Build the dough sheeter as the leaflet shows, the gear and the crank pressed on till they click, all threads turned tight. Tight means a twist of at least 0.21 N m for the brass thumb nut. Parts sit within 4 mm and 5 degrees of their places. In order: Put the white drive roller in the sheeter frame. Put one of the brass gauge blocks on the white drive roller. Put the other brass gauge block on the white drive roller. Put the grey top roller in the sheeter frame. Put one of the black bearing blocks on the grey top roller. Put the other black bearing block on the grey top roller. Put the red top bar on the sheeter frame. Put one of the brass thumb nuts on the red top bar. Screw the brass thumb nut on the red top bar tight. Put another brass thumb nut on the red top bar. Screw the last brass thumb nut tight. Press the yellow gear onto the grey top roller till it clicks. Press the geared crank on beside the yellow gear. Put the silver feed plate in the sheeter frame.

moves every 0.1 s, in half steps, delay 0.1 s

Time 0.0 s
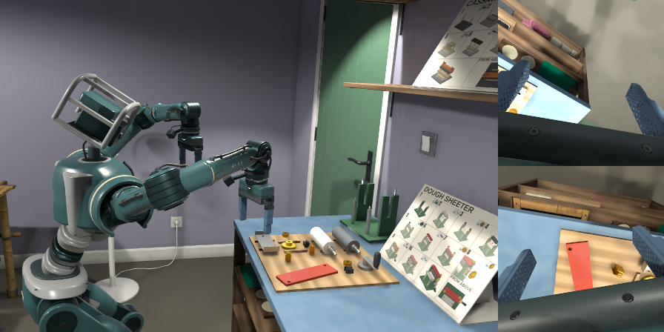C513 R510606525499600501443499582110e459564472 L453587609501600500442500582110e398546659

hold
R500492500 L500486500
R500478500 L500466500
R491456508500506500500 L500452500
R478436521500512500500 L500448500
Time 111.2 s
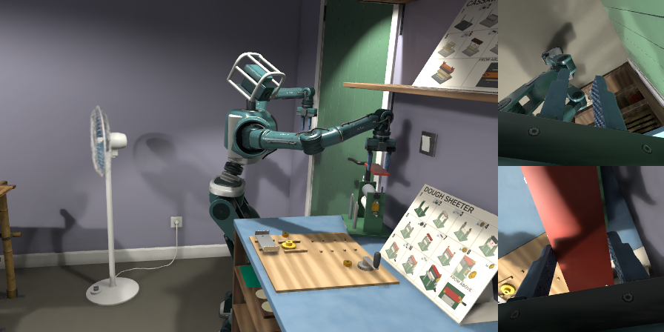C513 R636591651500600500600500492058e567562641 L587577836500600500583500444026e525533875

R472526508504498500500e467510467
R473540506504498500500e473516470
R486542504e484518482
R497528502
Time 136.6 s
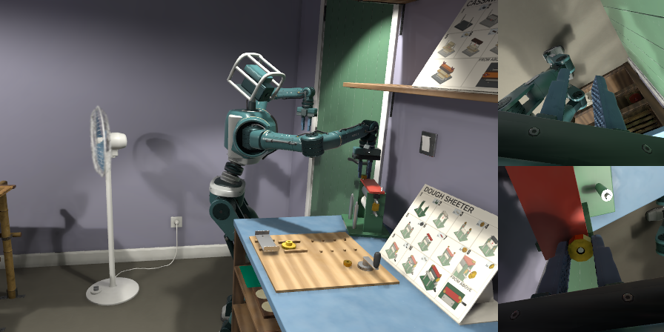C513 R631605678499600501404499528025e567566641 L588578836500600500583500444026e525533875

R498500497498616501500
R496500498500616500500
R496500498500616500500
R496500498498614501500e500496500
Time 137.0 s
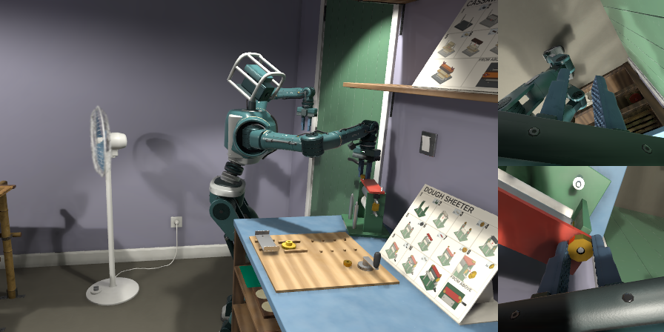C513 R631605678499600501456499590025e567566641 L588578836500600500583500444026e525533875

R497500499498614501500
R497500499498616501500
R497500499498616501500
R496500500498614501500e496496498
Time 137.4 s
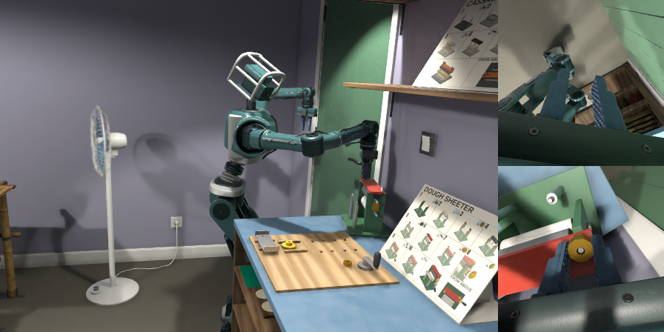C513 R631605678499600501537499593025e567566641 L588577836500600500583500444026e525533875

R496500500498614501500
R496498500498616501500
R496498500498616501500
R497498502498614501500e501498502
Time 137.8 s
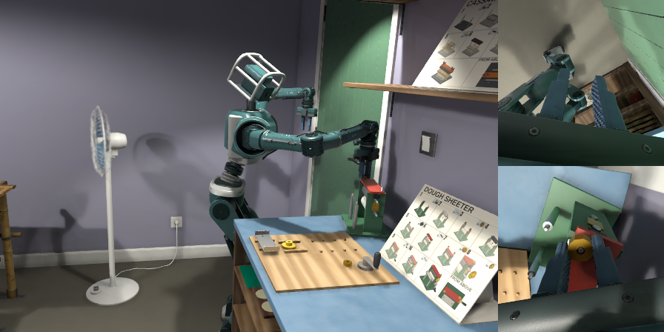C513 R631605677499600501594500535025e567566641 L588577836500600500583500444026e525533875

R498498501498606501500
R498498501498590501500
R498498501498562501500
R498498501498530501500
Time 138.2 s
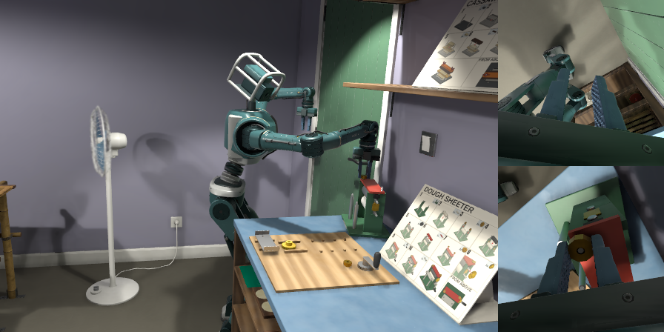C513 R631605677499600501596501472025e567566641 L588577836500600500583500444026e525533875

hold
hold
R498498501498500501511
hold
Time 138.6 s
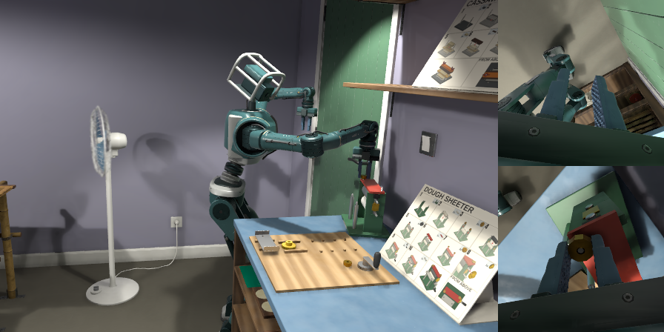C513 R631605678499600501595501468030e567566641 L588577836500600500583500444026e525533875

hold
hold
R500502500500496500500
R500502500500484500500e500494500
R500502500500466500500
